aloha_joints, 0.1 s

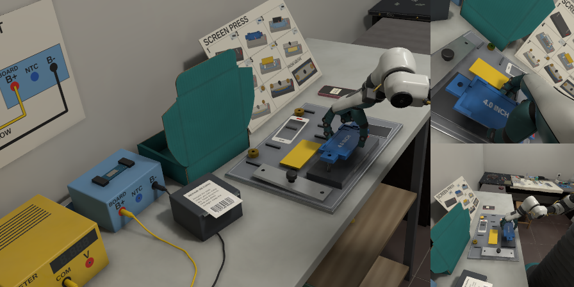R joints -15 23 119 5 -69 33, 374 -340 76, 2 4 -100, 94 -34 0, 65, tips 15 8 124, 24 87 125, 6 87 125, -10 43 56, -22 42 51. Torso joints 444. Base. Camera 280 760 771, 31 -79 -53, -95 -29 -12
[-0.255, 0.406, 2.081, 0.090, -1.212, 0.583, 0.67, 0.015, 0.008, 0.124, 0.024, 0.087, 0.125, 0.006, 0.087, 0.125, -0.010, 0.043, 0.056, -0.022, 0.042, 0.051, 0.444, 0.000, 0.000, 0.000]

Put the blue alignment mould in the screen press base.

[-0.260, 0.389, 2.051, 0.077, -1.179, 0.574, 0.52, 0.016, 0.029, 0.122, 0.023, 0.077, 0.126, 0.006, 0.076, 0.123, -0.011, 0.043, 0.056, -0.021, 0.041, 0.051, 0.444, 0.000, 0.000, 0.000]
